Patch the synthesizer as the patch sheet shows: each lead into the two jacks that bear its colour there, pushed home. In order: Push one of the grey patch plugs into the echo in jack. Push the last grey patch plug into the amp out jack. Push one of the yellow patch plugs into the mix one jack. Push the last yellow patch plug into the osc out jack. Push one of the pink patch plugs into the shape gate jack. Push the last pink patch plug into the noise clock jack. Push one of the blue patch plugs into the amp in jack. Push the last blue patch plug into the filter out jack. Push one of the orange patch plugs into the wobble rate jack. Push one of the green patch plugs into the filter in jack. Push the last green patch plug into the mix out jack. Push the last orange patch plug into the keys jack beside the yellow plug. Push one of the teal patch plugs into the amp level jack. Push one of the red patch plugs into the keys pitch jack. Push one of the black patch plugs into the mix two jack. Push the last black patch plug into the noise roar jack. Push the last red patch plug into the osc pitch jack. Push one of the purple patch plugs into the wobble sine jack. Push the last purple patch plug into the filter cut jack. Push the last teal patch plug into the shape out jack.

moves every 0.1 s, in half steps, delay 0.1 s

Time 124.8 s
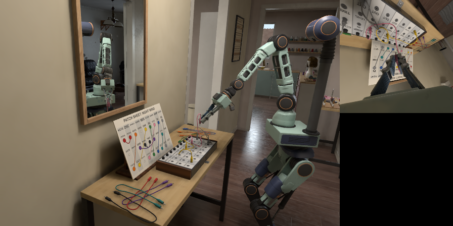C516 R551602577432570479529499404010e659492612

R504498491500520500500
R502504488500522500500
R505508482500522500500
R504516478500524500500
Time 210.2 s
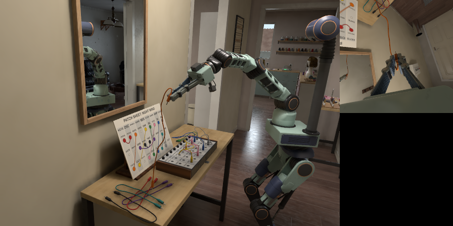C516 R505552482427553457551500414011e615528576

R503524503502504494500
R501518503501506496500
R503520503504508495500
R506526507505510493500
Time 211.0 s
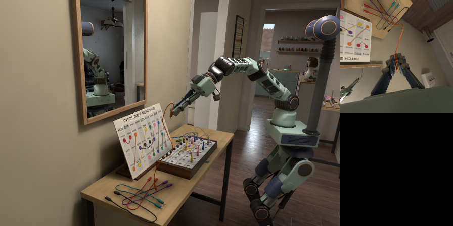C516 R510569488431568475533499406011e616530571

R525578542507530477500e492522486
R522578543504530478500
R517578550504530478500
R516578553502530477500
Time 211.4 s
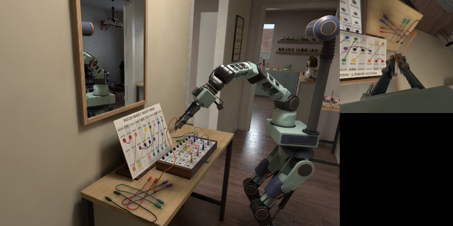C516 R515586498440579493511500401011e614534569

R504576557500530483500
R496576567501532487500
R495572575500530494500
R499566581501526498500
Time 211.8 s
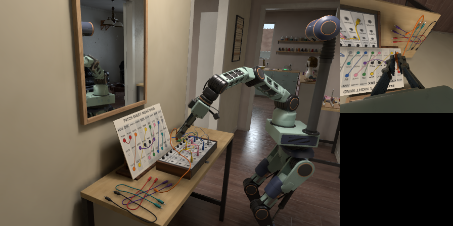C516 R515603512447585506488500401011e612537571

R508558586500522500500
R514554593500520500500e498466551
R518548597500518500500e501464552
R520544598500518500500e506466545
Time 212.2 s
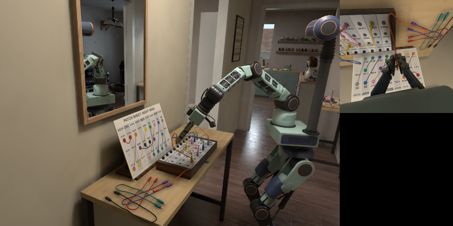C516 R517615532448584514473499404011e612529582

R520542598502522501500e508472535
R518542597502524501500
R516544581501520503500
R513542561499514502500
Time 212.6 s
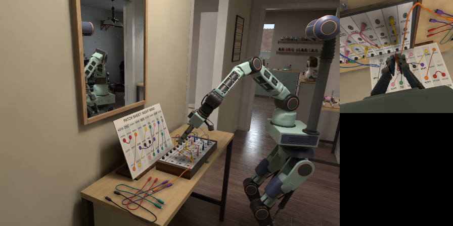C516 R521624552450583523458499409011e613524588

R508528535500510500500
hold
hold
hold
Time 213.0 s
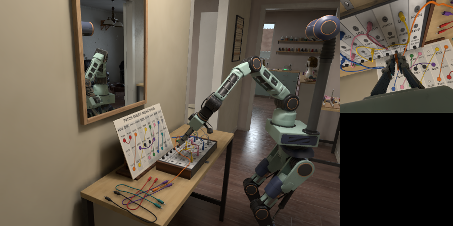C516 R522628556451583525454499411011e613524589

R502522501
R500544504
R500544504
R500526500
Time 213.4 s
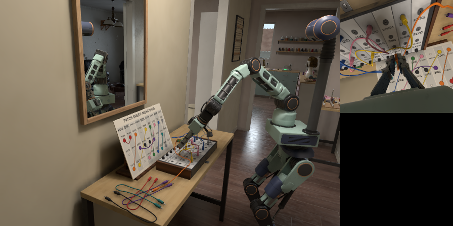C516 R522635557451583525454499411011e611527588

R501510498
R500504500
hold
hold
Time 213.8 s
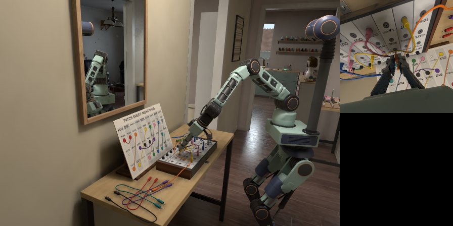C516 R522636557451583525454499411011e611528587

hold
hold
R498498499
hold
R500498500
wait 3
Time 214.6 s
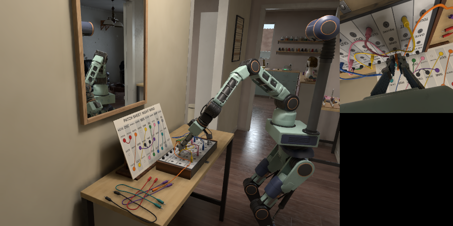C516 R522636557451583525454499411011e611527587

R502508501503500503500
R503516499504500506500
R503518499
R501514498502500501500
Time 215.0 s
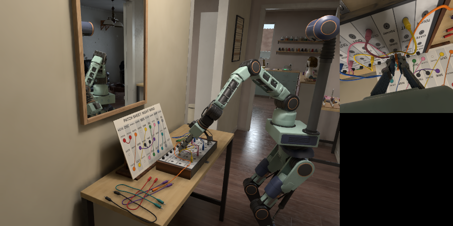C516 R522638557448581526454500411011e611528585

R502516501
R500516500
R500510500
hold
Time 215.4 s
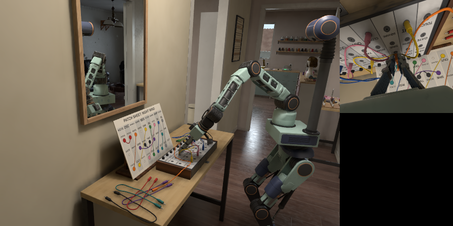C516 R522640557448581527454500411011e611530584

R500508500
hold
hold
R500514500
R500518500
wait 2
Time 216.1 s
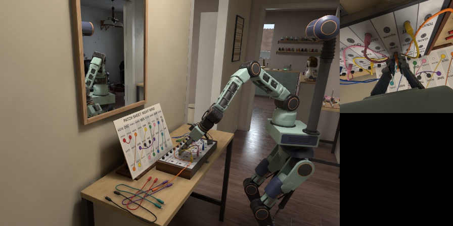C516 R522641557448581527454500411011e610530583

hold
R500516500
R500522500e492514505
R500526500
R502530501
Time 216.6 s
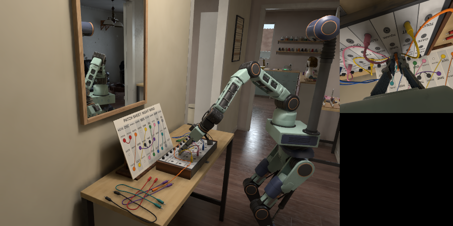C516 R522642557447580527454500411011e610531584

R503530499
hold
hold
R502516501498500495510
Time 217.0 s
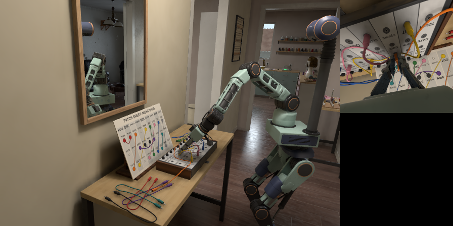C516 R522642557446580527454500411011e610531583

R500502500498500493506
R497492501498500493500
R497478501496500494500
R499484504491500486500
